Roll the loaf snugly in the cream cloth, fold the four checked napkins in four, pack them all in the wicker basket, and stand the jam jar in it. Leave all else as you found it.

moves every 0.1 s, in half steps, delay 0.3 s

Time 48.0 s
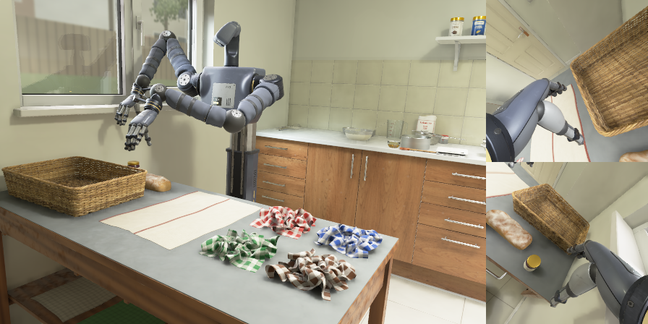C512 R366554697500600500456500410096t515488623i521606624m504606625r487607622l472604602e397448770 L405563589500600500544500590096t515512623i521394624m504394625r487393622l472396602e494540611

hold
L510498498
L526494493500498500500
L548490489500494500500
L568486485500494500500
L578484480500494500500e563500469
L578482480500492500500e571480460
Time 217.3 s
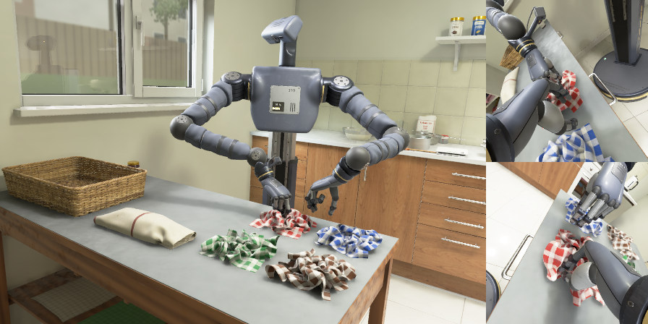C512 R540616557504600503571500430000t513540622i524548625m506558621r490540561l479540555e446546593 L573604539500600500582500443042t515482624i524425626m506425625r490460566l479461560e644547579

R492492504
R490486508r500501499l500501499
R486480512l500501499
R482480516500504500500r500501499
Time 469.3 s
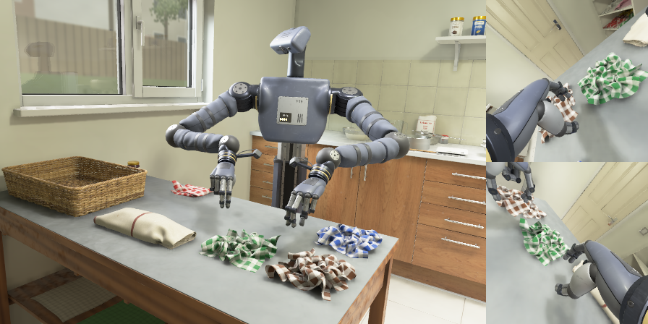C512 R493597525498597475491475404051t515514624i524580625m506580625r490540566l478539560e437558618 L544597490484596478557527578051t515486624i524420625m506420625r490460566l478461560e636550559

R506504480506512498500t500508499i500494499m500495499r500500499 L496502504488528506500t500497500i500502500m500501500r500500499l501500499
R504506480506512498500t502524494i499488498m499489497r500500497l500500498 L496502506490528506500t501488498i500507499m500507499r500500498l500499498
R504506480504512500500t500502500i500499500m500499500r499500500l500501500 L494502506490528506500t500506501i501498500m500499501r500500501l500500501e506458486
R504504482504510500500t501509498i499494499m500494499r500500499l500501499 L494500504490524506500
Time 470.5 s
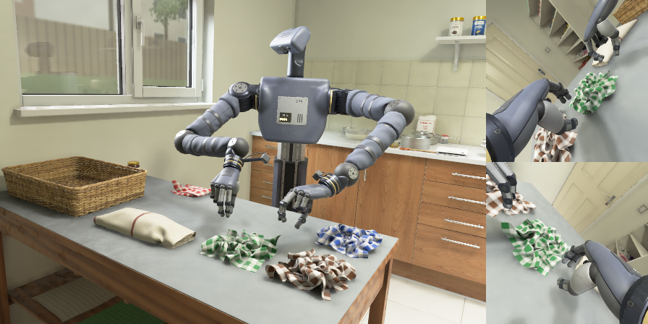C512 R494600515497599486470486406031t515524624i524570625m506570625r490540566l479539559e448561605 L540597492461588472581547534042t515481625i524424626m506425625r490460566l479461560e633522551

R504506480506510498500 L494504504490528506500
R504504482506510498500 L494504506490528506500e484524498
R504504482504512498500 L496502504488528506500
R504506480504512498500 L496502504488526506500e486530500
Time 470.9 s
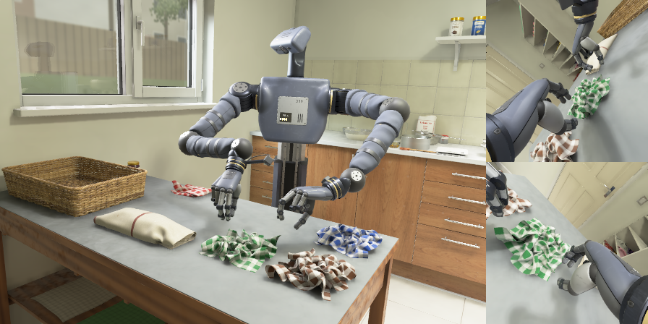C512 R495601511497600491462490408031t515523624i524570625m506570625r490540566l479539559e453562600 L539597493452584473584552515042t515481625i524424626m506425625r490460566l479461560e628520550

R504506482506510500500 L494504502490524506500
R504508486504508500500 L492510500492518504500e478532500
R502510492502506500500 L488514498494512502500e480534502
R500514498 L484520498e480538502
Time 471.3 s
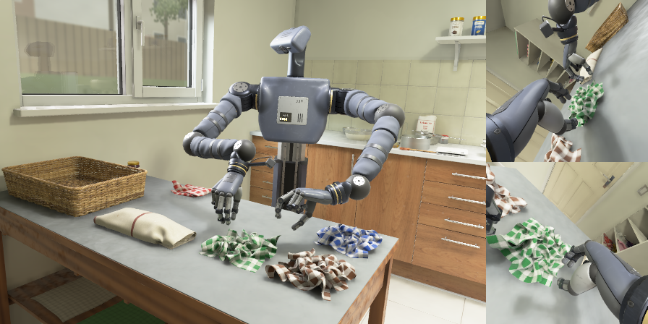C512 R496602507498600495453495412031t515523624i524570625m506570625r490540566l479539559e458562596 L538597495443579478582557490042t515481625i524424626m506425625r490460566l479461560e624525549

R498514500 L482522496e480538504
R500516500 L482524494500500500500e476536507
R500516500 L484526492
R500516500 L482526494
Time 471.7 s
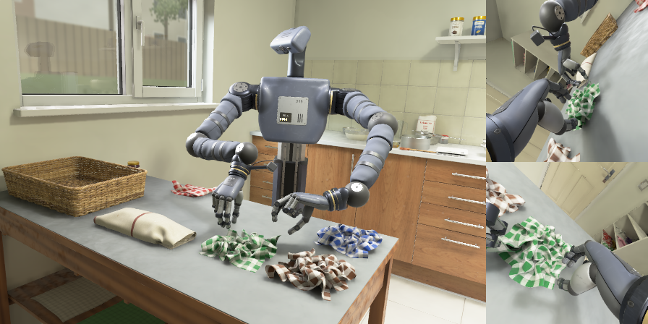C512 R497604505498600497450496413031t515523624i524570625m506570625r490540566l479539559e461562594 L536600494440577480580558482042t515481625i524424626m506425625r490460566l479461560e620533550

R500512500 L484522496
R500510502 L488516496
R500506502 L492510498
Le496514502
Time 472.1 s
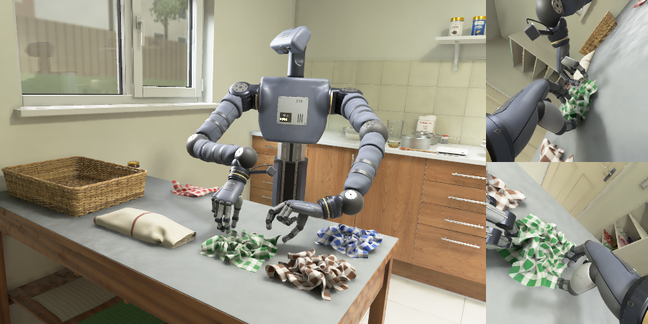C512 R496608505498600497450496413031t515523624i524570625m506570625r490540566l479539559e462563594 L531606493440577480580558482042t515481625i524424626m506425625r490460566l479461560e614540551

hold
L502500498
hold
R500500500
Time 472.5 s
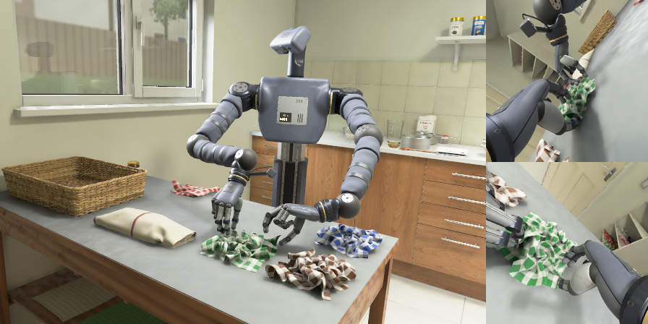C512 R496609505498600497450496413031t515523624i524570625m506570625r490540566l479539559e462564595 L530608492440577480580558482042t515481625i524424626m506425625r490460566l479461560e610543553

R500502500
R502506500
R502510500
R502514500
R502518500
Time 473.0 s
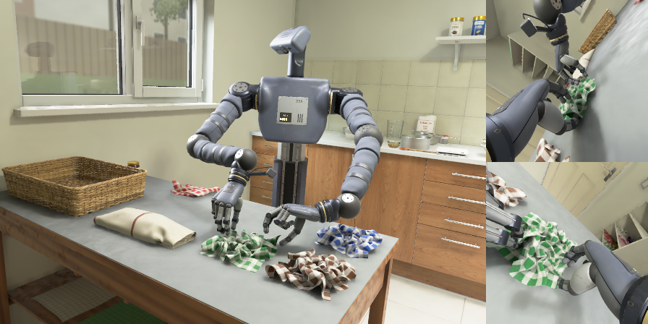C512 R496609505498600497450496413031t515523624i524570625m506570625r490540566l479539559e462564595 L530608492440577480580558482042t515481625i524424626m506425625r490460566l479461560e610544553

R502518500
R502516498
R502512498e500498498
R500508500
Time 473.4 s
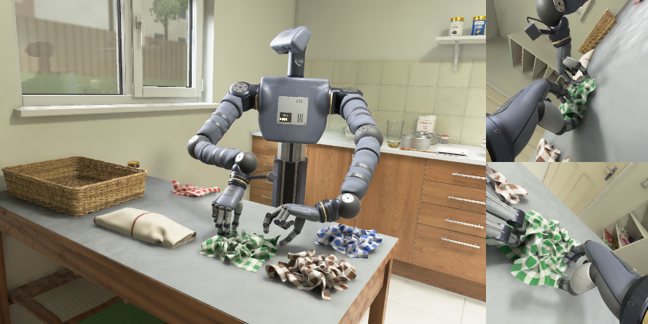C512 R497612505498600497450496413031t515523624i524570625m506570625r490540566l479539559e463565595 L530608492440577480580558482042t515481625i524424626m506425625r490460566l479461560e610544553

R498502500500500498500
R500502500
hold
Ri499501501
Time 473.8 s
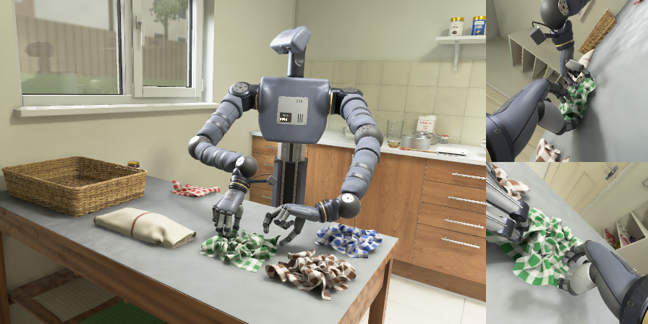C512 R497615505498600497450496413031t515523624i524570625m506570625r490540566l479539559e463565595 L530608492440577480580558482042t515481625i524424626m506425625r490460566l479461560e610544553

hold
Rt500506500i500496500m500495500 Lt500493500i500506500m500505500
Rt500505500i500494500
Rt500505500i500494500m500495500 Lt500494500i500506500m500505500
Rt500506500i500494500m500495500 Lt500495500i500506500m500505500
Ri500494500m500495500 Lt500495500i500506500m500505500
